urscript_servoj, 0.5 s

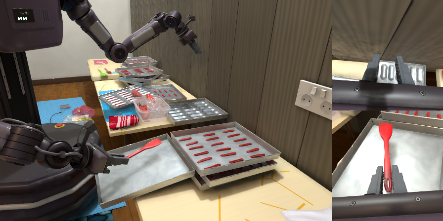R joints 17 39 -46 82 -32 12 20, 490 -63 63, 35 81 -47, 92 -38 4, 15. L joints 19 28 52 87 -62 -73 -124, 487 666 293, 53 38 -76, 69 -71 13, 28. Torso joints 360. Camera 868 -559 481, -39 84 -38, 91 42 0
servoj([0.2901, 0.6846, -0.8081, 1.4339, -0.5662, 0.2046, 0.3568]) # right
rq_move(221) # right
servoj([0.3350, 0.4936, 0.9162, 1.5220, -1.0882, -1.2824, -2.1596]) # left
rq_move(189) # left
set_torso([0.360])

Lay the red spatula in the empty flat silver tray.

servoj([0.3129, 0.6240, -0.8408, 1.2548, -0.5403, 0.3125, 0.2703]) # right
rq_move(255) # right
servoj([0.3342, 0.4937, 0.9163, 1.5223, -1.0876, -1.2813, -2.1596]) # left
